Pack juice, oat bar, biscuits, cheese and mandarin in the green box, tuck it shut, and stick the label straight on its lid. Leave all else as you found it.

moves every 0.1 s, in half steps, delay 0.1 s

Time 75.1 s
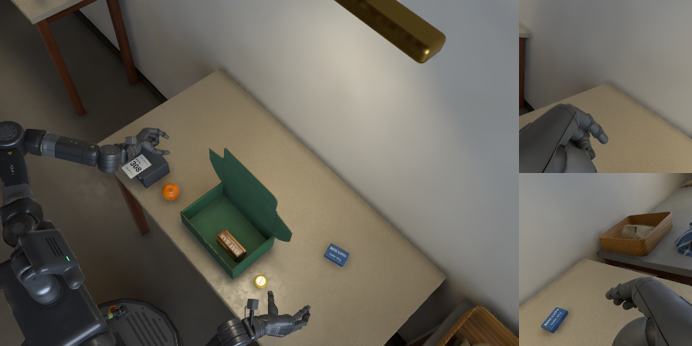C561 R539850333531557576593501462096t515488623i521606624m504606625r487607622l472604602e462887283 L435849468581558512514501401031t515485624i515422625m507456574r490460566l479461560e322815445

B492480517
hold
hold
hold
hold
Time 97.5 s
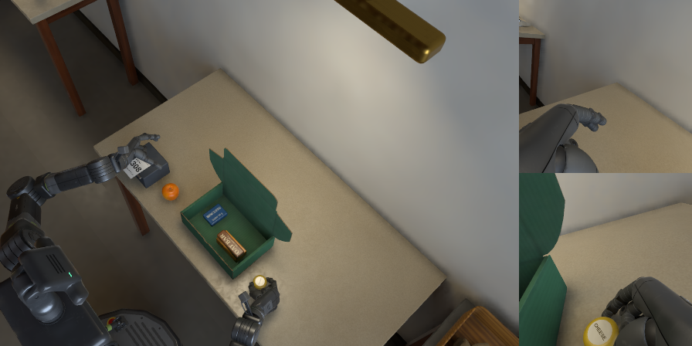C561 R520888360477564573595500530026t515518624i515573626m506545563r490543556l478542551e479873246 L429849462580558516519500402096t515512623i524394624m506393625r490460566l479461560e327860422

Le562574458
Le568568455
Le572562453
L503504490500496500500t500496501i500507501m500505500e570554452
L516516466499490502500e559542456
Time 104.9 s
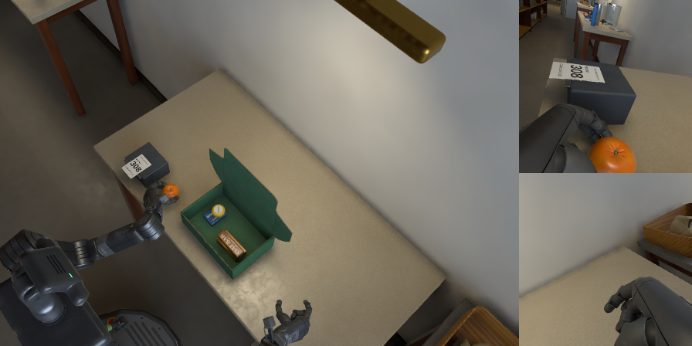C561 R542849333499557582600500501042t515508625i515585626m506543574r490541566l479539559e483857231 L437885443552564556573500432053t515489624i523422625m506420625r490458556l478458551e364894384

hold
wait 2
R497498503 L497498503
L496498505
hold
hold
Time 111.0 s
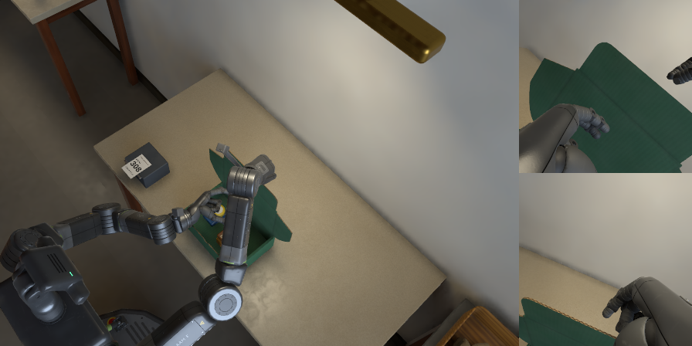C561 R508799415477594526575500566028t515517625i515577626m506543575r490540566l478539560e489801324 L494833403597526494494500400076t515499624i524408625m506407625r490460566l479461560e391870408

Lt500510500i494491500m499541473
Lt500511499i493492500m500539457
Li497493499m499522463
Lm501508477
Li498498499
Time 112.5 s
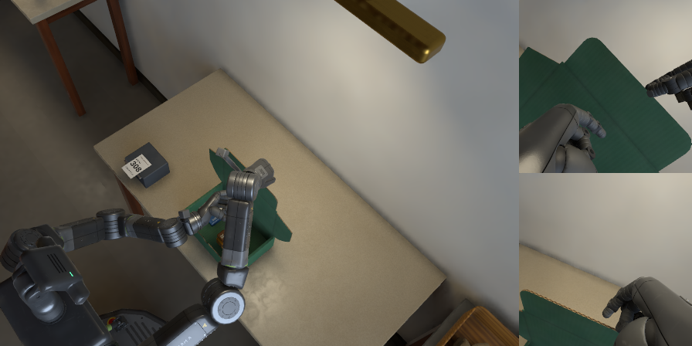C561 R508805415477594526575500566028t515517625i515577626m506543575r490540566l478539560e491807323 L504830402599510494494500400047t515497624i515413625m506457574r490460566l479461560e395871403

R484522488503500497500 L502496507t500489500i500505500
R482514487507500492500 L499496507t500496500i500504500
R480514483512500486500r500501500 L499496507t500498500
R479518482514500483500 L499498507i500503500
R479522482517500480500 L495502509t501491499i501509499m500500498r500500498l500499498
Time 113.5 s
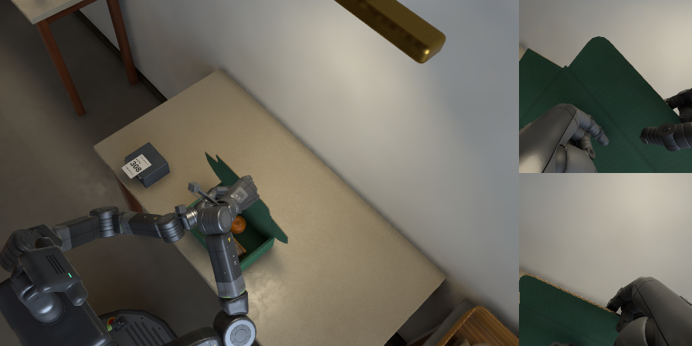C561 R501813408504588547570464562028t515517625i515577626m506543575r490541567l478539560e499827309 L498834409599510494494500400028t515483624i515424625m506457574r490460566l479461560e387873407

R488570492523498480500r500499499 L409534578503518527500e373462583
R493572496515498489500 L406530594505524534500e359430593
R493558496r500499499 L410524602508526536500e358408586
R493550496503500503500i500493499 L416512613511530533500e367386575
R494544495i500493499 L427502622511532530500
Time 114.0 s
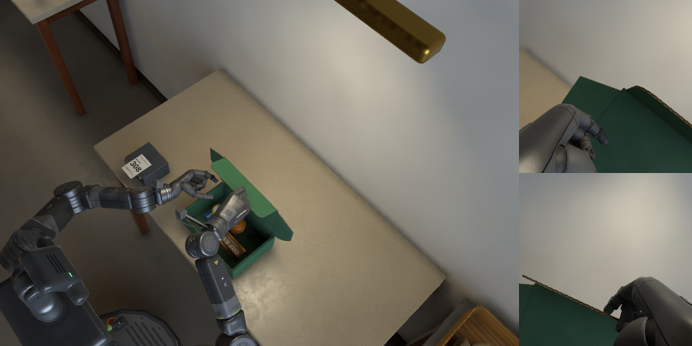C561 R498824406519577561561442554031t515517625i515582626m506543575r490540566l478539560e500841299 L476843427593531480478501402028t515483624i515424625m506457574r490460566l479461560e356862426

R492530493i500493500r500500501 L437496622511532528500
R491510489i500493500 L447492620510530525500
R488482487 L461496609513532525500
R489456488497498503500i501493500 L482500595515536529500e527448518
R492430488496498505500 L503502574516540530500
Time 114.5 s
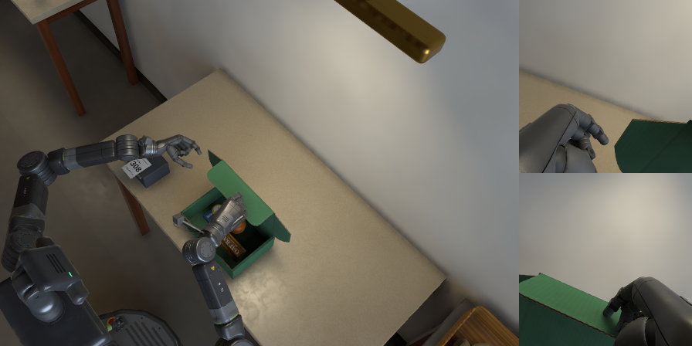C561 R495828404518576562561442554028t515517625i515577625m506543575r490540566l478539560e500845297 L461844456576553462454502411028t515483624i515424625m506457574r490460566l479461560e338837436

R499416486493500508500 L531506529515538526500
R514416475492500512500i500499499 L545510494511530520500
R553444448494500519500i500503500e520462467 L534506482508518512500
R592480421496500523500i499504500e525490422 L515500489
R614504408499498526500e522510398
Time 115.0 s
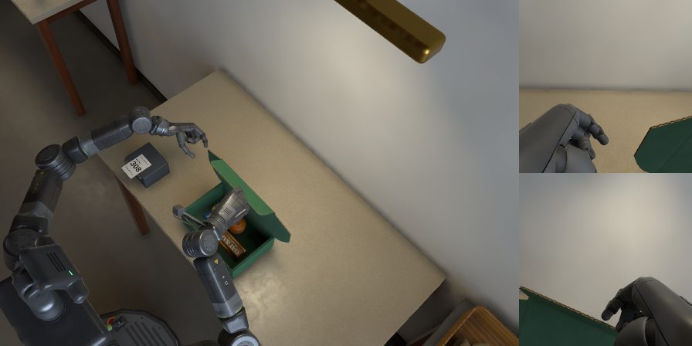C561 R498812399511581558565450557026t515517625i516573625m506543575r490540566l478539560e502833298 L465847464552570451431499427028t515483624i515424625m506457574r490460566l479461560e354833438

R615514409500498524500i500502500e512516400
R617526416501498527500i500501500e506516407
R616542423500498531500 L498500499
R612566438500498537500
R603588454500498543500
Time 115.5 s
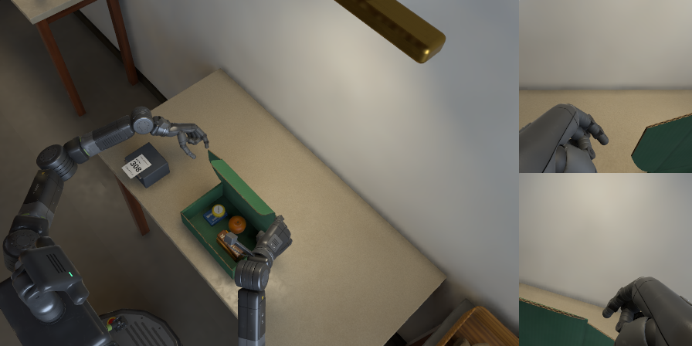C561 R525817378491581558574467558028t515517625i515576625m506543575r490540566l478539560e506836275 L466847464551571451431500428028t515483624i515424625m506457574r490460566l479461560e354833438

R586610477501498545500
R566616494499498544500
R543604508500500537500
R525578511499500526500
R510540506500500513500
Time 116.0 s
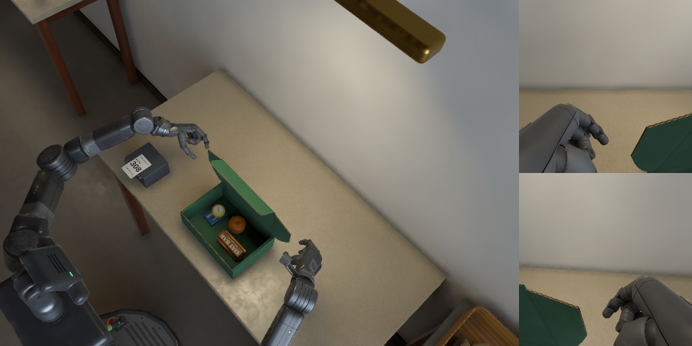C561 R544842372462573557580495560028t515517625i515576625m506543575r490540566l478539560e503845273 L466847464551571451431500428028t515483624i515424625m506457574r490460566l479461560e354833438

R502512501499500504500
hold
hold
hold
hold
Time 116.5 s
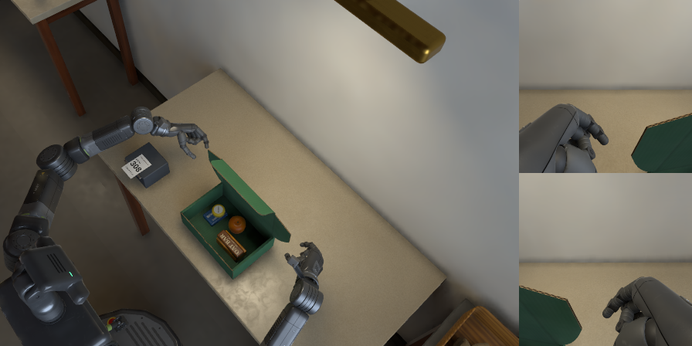C561 R546847374458571557580500560028t515517625i515576625m506543575r490540566l478539560e502846274 L466847464551571451431500428028t515483624i515424625m506457574r490460566l479461560e354833438

hold
R500496497 L500498497
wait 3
R482498511 L511498481
R465498528 L524498463
R453498539 L533496449
R455498537 L532496451
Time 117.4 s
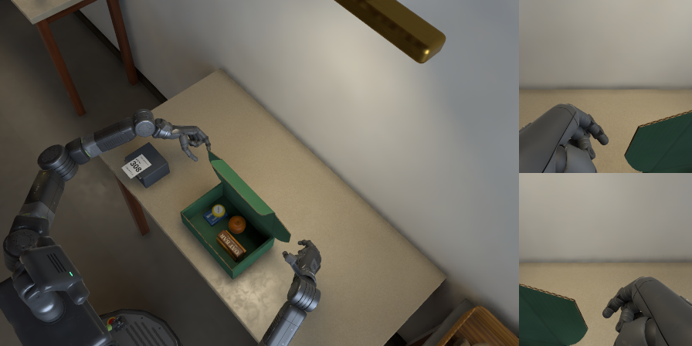C561 R543847376458571557580500560028t515517625i515576625m506543575r490540566l478539560e502846275 L468847460551571451431500428028t515483624i515424625m506457574r490460566l479461560e355833438

R458498530 L526498454
R465498520 L517498459500498500500
R468500507500506500500 L506498466500494500500e496494502
R470500498500514500500 L496498470500488500500
R470500492500524500500 L489498472500478500500
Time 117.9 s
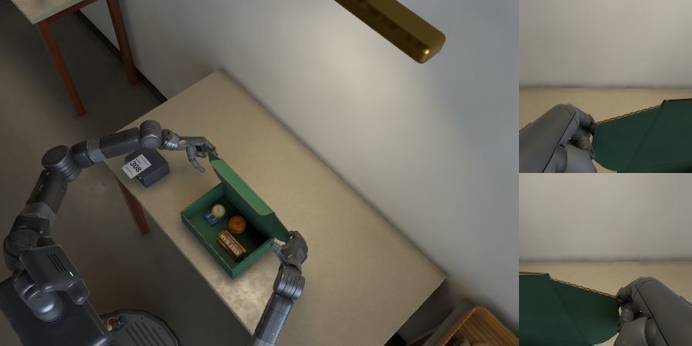C561 R534847383459571557581500558028t515517625i515576625m506543575r490540566l478539560e501849277 L474847450552571452432500427028t515483624i515424625m506457574r490460566l479461560e357833438

R466500494500530500500 L489498464500472500500
R460500497500534500500 L490498460500466500500
R456500499500536500500e494512495 L494498458500464500500
R453500502500540500500m500500499 L499500455500460500500
R454500508500542500500 L502500452500458500500
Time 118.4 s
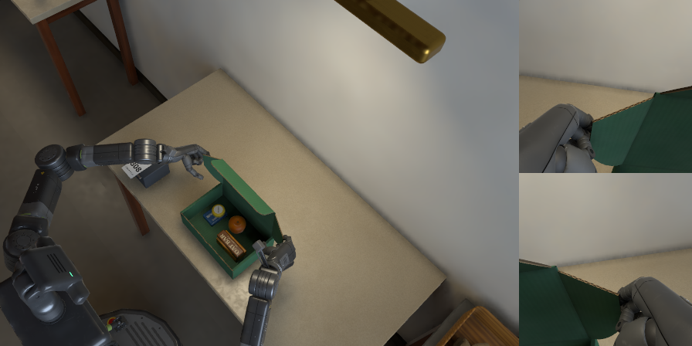C561 R527847381475571566594500535029t515517625i515578625m506544575r490540566l478539560e500852273 L472847444562571466453500412029t515483624i515422625m506456574r490460566l479461560e353833438

R454500513502538501500 L506500450500460500500i500502500
R456500515502532501500i500496500 L509500453500466500500
R457500516500518500500 L512500455500480500500i500505500
R459500517i501494500m499500501 L514500456
R463500521499500502500i501494500m500500501 L517500459i501507500e532500496
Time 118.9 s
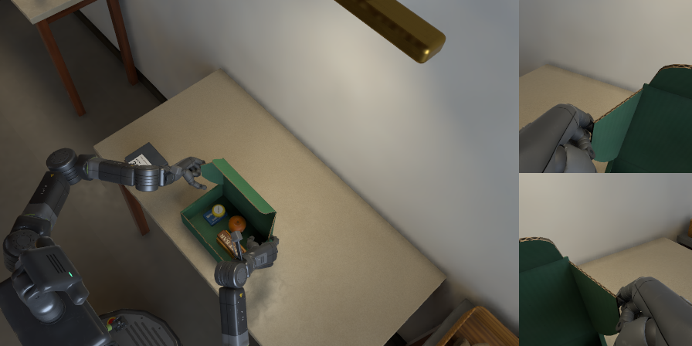C561 R518847383496570571600500507030t515517625i514580625m506544574r490540566l478539560e497856280 L473847435570570487481500402030t515483624i514420625m506457574r490460566l479461560e361836437

R468500522499500502500i502494500 L519500463e530498496
R475500513 L512500471
R489498498i501495500 L499498486i501505500
R513498472500498500500 L477498514
R539496452500494500500 L458496543500504500500
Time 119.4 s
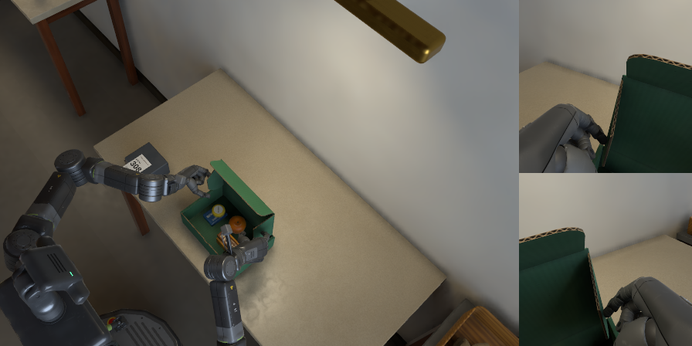C561 R512848387496571571600500505029t515517625i515577626m506544574r490540566l478539560e496857285 L475848428570571487482500402028t515483624i515423626m506457574r490460566l479461560e366836436

R557494446502486501500i501496499e514486425 L454494563498512499500
R561488457506476502500 L465488565498524496500
R550480482510466503500i500501500 L487480552497534492500i500499500
R534472503513460503500i499504501 L507474532495540488500i500497500
R521468515515458505500 L518468518492544485500
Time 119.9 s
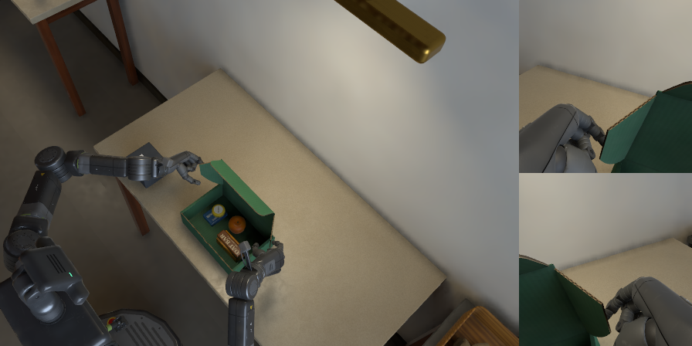C561 R523846378484568571598501520026t515517625i516573625m506544574r490540566l478539560e499854271 L468846440569569476468499405026t515483624i515427625m506457574r490460566l479461560e351834438

R517468520516458506500 L521468515492544485500e500484503
R513470519516460506500 L521468513493540486500
R510474516513466503500 L518472507495532488500
R506482508509478502500 L511482502497520492500
hold
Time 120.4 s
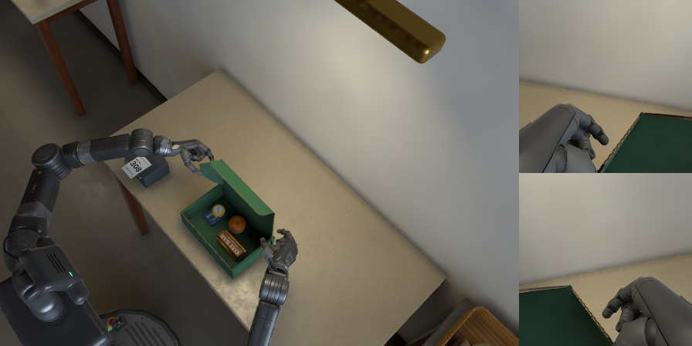C561 R527839382457558569585501552028t515517625i515576626m506544574r490540566l478539560e501851272 L473839443563559449438499422028t515483624i515424625m506457574r490460566l479461560e351832439

L500496497501502498500
L497498497
R498498499
hold
Rt500496500i500505500 Lt500505500i500494500
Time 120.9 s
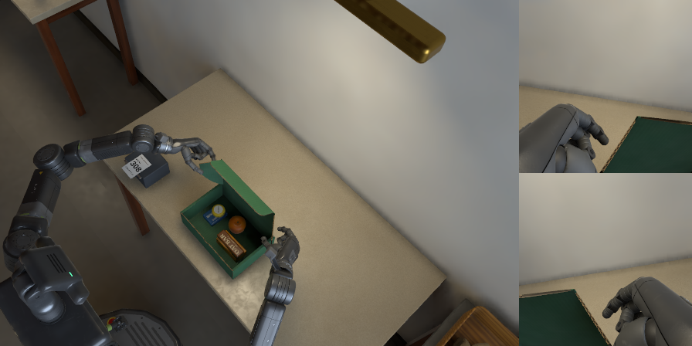C561 R527838383454557568583500556028t515517625i515576626m506544574r490540566l478539560e501850273 L473838444562558447435500424028t515483624i515424625m506457574r490460566l479461560e352832438

Rt500490500i500510500 Lt500511500i500489500
Rt500485500i500515500 Lt500516500i500484500
Rt500485500i500514500 Lt500514500i500486500
Ri500509499 Li500492500
hold
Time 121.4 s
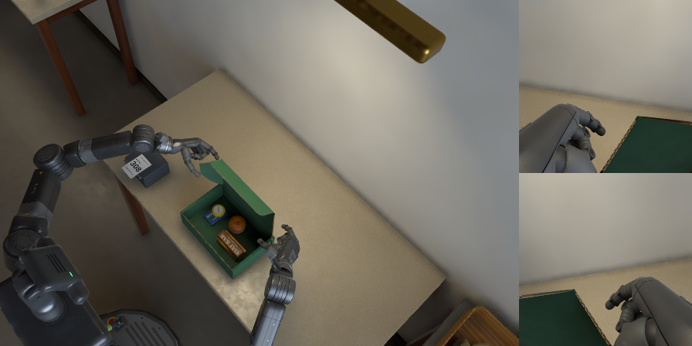C561 R527838383454557568583500555052t515501625i515593626m506544574r490540566l478539560e501850273 L473838444562558447435500424053t515499624i515406626m506457574r490460566l479461560e352832438

hold
hold
R489496506 L508496488
R475494523 L520494470
R460494537 L532492456
R458494543 L538492453
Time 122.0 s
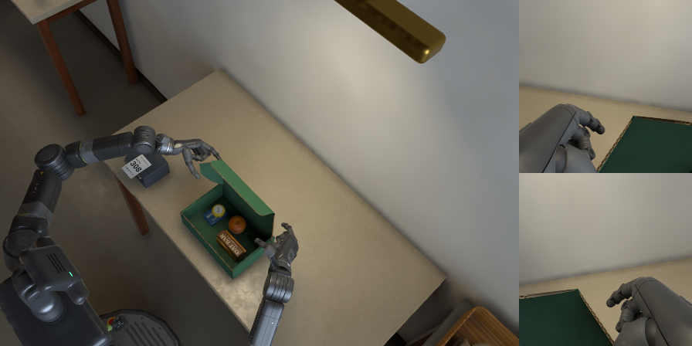C561 R525837385454557568583500555056t515498625i515595625m506544574r490540566l478539560e501850275 L475838441562558447435500424056t515502624i515405626m506457574r490460566l479461560e353832438

R462494538 L534494458
R468494531 L526496464
R477496520 L517498475
R488498508
R493498502 Lm500499501
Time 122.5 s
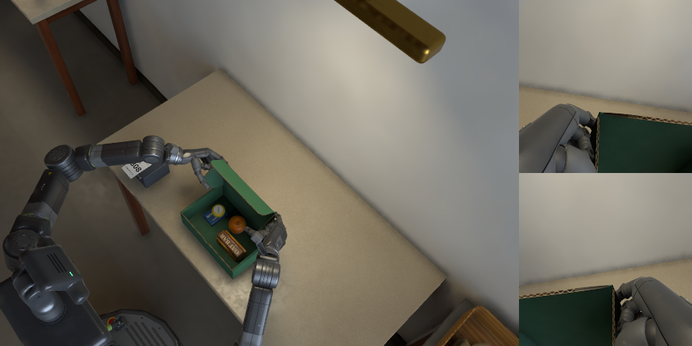C561 R518837393455557568583500555057t515498625i515596625m506544574r490540566l478539560e500851281 L482837433562558447435500424056t515502624i515404625m506457574r490460566l479461560e360833438

Ri500499501 L500498494500502500500
Rm499500501 Li500502500
hold
R496498499i500497501 L500498494i500502500m500500502
R488504492500500500500i501497501m500500501 L492502488e490494502
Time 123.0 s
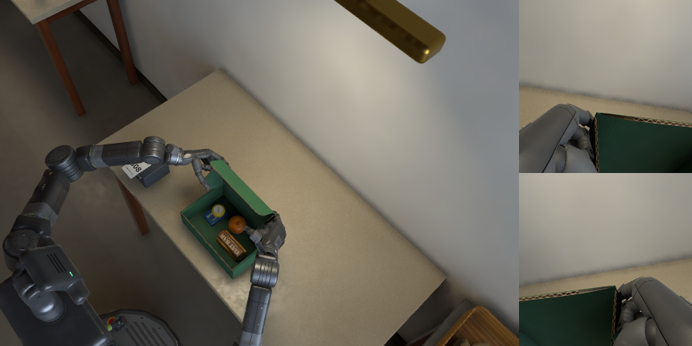C561 R517837393455557568583500555057t515498625i515597625m506543574r490540566l478539560e500851282 L483837432562558447435500424056t515502624i515404625m506456573r490460566l479461560e361833438

R477508483i501496501 L482508482e482498503
R471512478 L476512476
R471514478 L476514476
R473516479500500500500 L477516478
R474518478i499497500m501500501 L476518479
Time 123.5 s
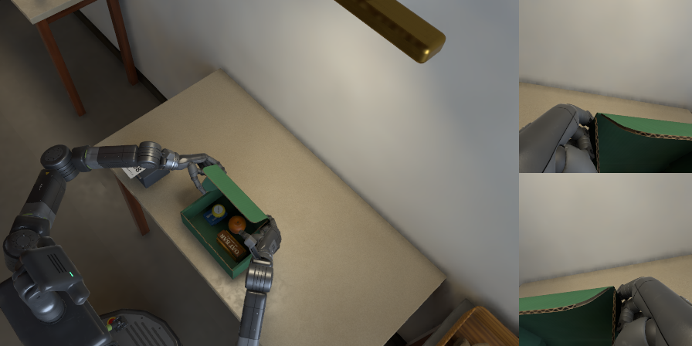C561 R513839390455557569584500555056t515498625i516596626m506543574r490540566l478539560e499854278 L479839429562557447435500424055t515502624i515405625m506457574r490460566l479461560e356833438

R474520478e494510471 L476518479m500499502
R474522478 L477520478
R476524479500500500500i499497500 L477522478501502498500i499502501
R476526482503500497500i498495500 L479524479503502497500
R477528483507500492500 L482526482507500492500m499500501
